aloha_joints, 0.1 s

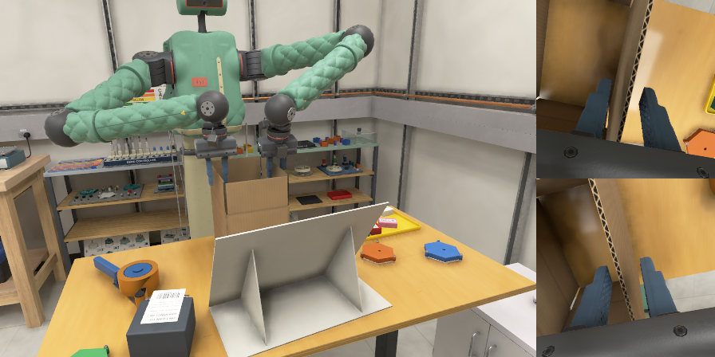R joints 67 33 -71 100 72 -99 62, 786 -94 276, -1 -1 -100, 0 -100 1, 30. L joints 100 30 -118 96 110 -74 -122, 757 92 265, -26 0 -97, 0 100 0, 30. Torso joints 828. Base. Camera 1733 -239 570, -91 29 -30, 31 95 -3
[1.748, 0.522, -2.052, 1.673, 1.926, -1.294, -2.130, 0.27, 1.173, 0.583, -1.236, 1.740, 1.259, -1.731, 1.075, 0.27, 0.828, 0.000, 0.000, 0.000]

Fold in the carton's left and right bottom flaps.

[1.752, 0.519, -2.062, 1.673, 1.931, -1.287, -2.132, 0.27, 1.172, 0.582, -1.237, 1.739, 1.258, -1.731, 1.076, 0.27, 0.830, 0.000, 0.000, 0.000]
